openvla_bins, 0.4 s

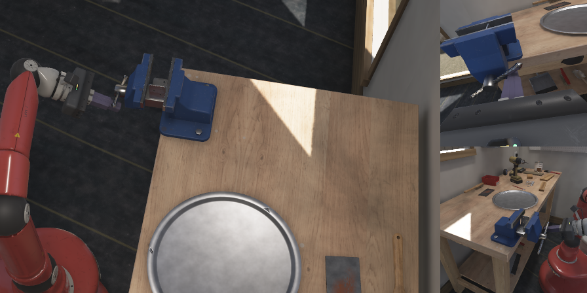R -258 -99 1731, 88 32 34, -13 87 -48, 0. Camera 2435, 8 -47 -88

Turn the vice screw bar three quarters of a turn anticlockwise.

133 98 115 128 128 128 0
